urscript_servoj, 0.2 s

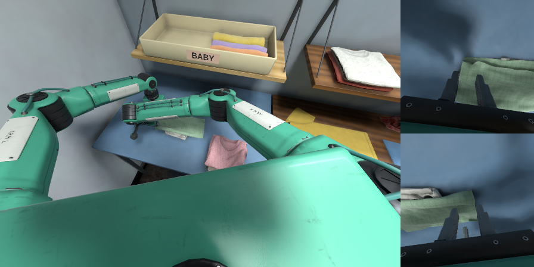R joints 67 -11 -96 66 47 -89 103, 586 162 58, 35 -20 -91, 36 93 -6, 32. L joints 77 22 -102 67 92 -73 -155, 668 134 48, -12 -4 -99, -34 -94 8, 30. Torso joints 673. Base. Camera 122 -11 686, 49 -9 -87, -18 -98 0
servoj([1.1714, -0.1940, -1.6670, 1.1562, 0.8188, -1.5473, 1.7898]) # right
rq_move(181) # right
servoj([1.3475, 0.3857, -1.7754, 1.1737, 1.5989, -1.2806, -2.7016]) # left
rq_move(185) # left
set_torso([0.673])
set_base([0.000, 0.000, 0.0000])

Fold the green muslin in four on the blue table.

servoj([1.1445, -0.2033, -1.6793, 1.1149, 0.7993, -1.5148, 1.7802]) # right
servoj([1.3251, 0.3743, -1.7755, 1.1435, 1.5906, -1.2660, -2.7174]) # left
set_base([0.000, 0.000, -0.0004])
